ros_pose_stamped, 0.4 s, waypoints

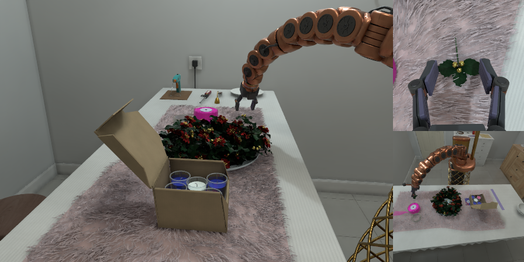R 551 -618 57, 12 -48 -87, -97 -26 0, 60. Camera 588 756 451, 12 -93 -35, -99 -13 0
pose: {position: {x: 0.5506, y: -0.6180, z: 0.0573}, orientation: {x: 0.767, y: -0.588, z: 0.203, w: 0.159}}
gripper: {position: 0.0601}

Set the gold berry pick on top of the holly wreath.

pose: {position: {x: 0.5536, y: -0.6257, z: 0.0293}, orientation: {x: 0.765, y: -0.589, z: 0.206, w: 0.161}}
